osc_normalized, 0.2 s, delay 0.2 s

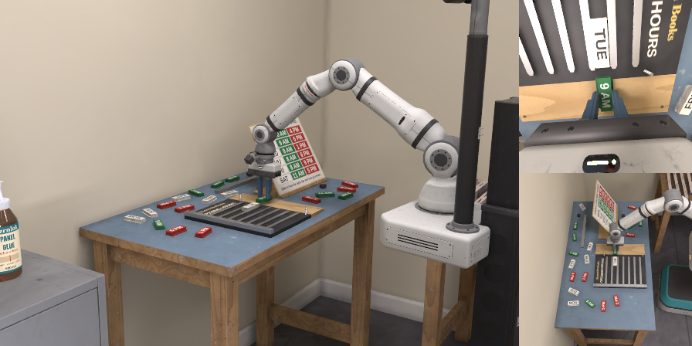R 678 128 41, 0 0 -100, 99 15 0, 23. Base. Camera -816 1811 669, 65 -72 -24, -74 -67 0

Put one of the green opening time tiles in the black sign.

[-0.003, 0.019, -0.018, 0.000, 0.000, 0.000, 1.00, 0.000, 0.000, 0.000]
